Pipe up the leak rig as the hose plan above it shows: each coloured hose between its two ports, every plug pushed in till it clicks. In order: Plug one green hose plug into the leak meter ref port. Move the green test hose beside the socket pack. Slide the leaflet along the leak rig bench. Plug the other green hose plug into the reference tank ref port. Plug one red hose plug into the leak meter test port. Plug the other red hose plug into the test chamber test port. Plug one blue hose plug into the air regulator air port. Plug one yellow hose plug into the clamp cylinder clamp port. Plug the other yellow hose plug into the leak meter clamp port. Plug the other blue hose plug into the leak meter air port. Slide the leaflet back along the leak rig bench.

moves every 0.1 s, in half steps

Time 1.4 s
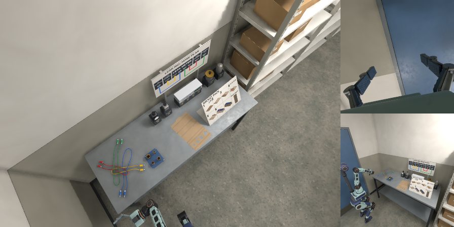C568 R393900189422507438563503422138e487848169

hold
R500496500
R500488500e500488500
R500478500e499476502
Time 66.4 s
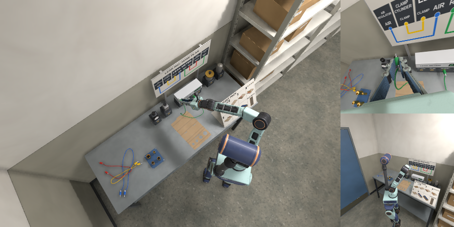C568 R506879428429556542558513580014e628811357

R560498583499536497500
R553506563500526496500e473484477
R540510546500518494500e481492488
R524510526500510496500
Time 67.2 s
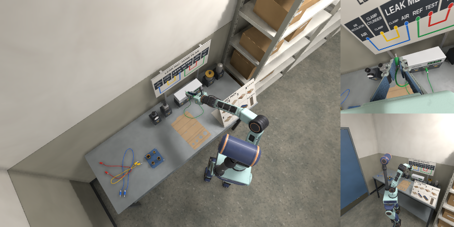C568 R519880444442558557576511564014e621807350

hold
hold
B501499500
B506496500
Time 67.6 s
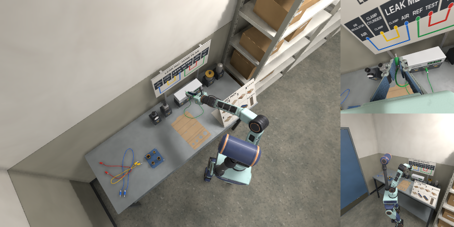C568 R519880444442558557576511565014e621807350

R502500501 B514491500
B523484499
B531479498
B538475498
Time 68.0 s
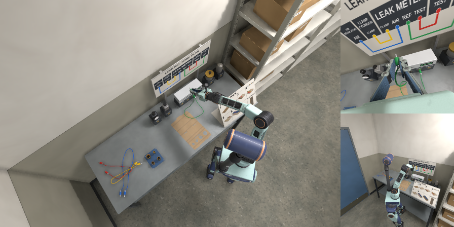C568 R530880453443558558576511564014e629807357

B544471499
B548468499
B551466498
B552465498
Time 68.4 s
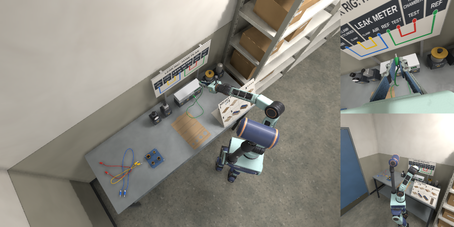C568 R550880470443558558576511564014e649807373

B553465498
B552465498
B550466498
B546469498
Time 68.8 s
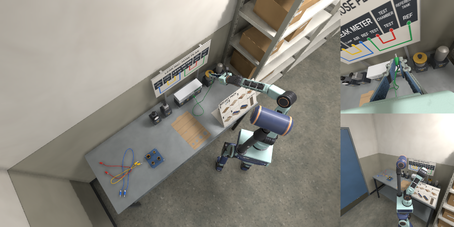C568 R573880488443558558576511564014e670807390

B542472498
B535477499
B528482499
B520487499
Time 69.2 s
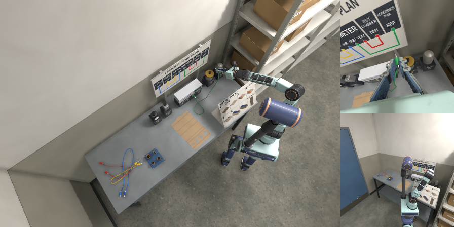C568 R586880499443558558577512563014e686807403

B512492500
hold
hold
hold
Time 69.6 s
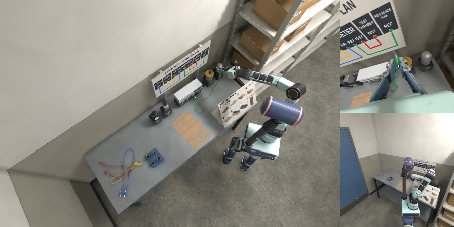C568 R588880500443558558577511563014e688807405

hold
hold
R505520515497502503500
R510544530495504507500
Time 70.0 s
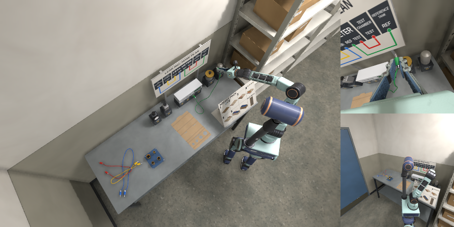C568 R588881501444559558577512563014e688807406

R518570543492506505500
R527586547489510502500
R535600542487516495500
R542608531485520488500
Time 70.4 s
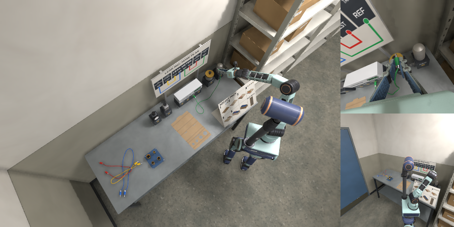C568 R595903512449564557582518554014e683812415

R544610519483520478500
R545608511481520471500
R545610507482518469500e453532538
R540608502482512469500e467542547
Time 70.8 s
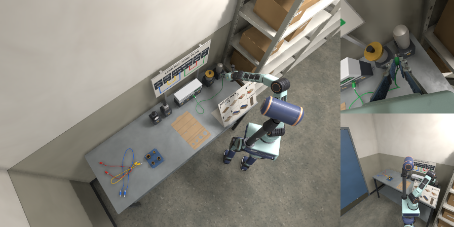C568 R603924514467578554590509542014e672818422

R538596502487504473500
R533576502492496482500
R530552505501488492500
R528536511510482502500
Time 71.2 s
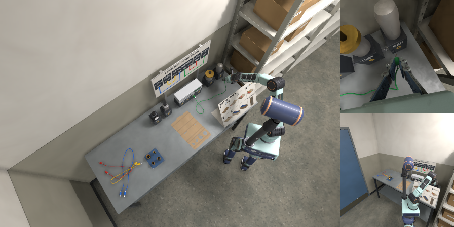C568 R611942516477584549589498545014e669825430

R522526511513478509500
R516522508513480511500
R511526511513484511500
R508532514512486509500
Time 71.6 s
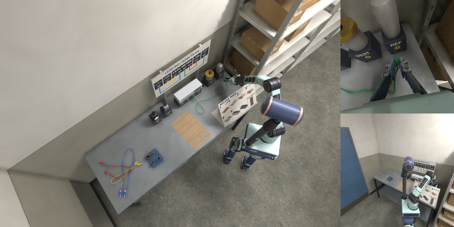C568 R615947517464577552582501557014e662826429

R504530512509492505500
R503524510
R502516505502500501500
hold
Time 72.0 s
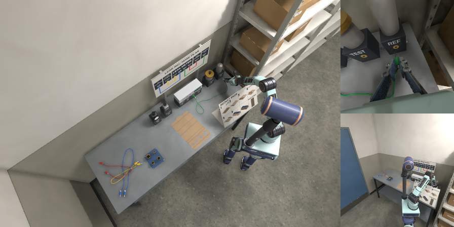C568 R615953520460574553580500560014e657830431

hold
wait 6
R499500497
hold
hold
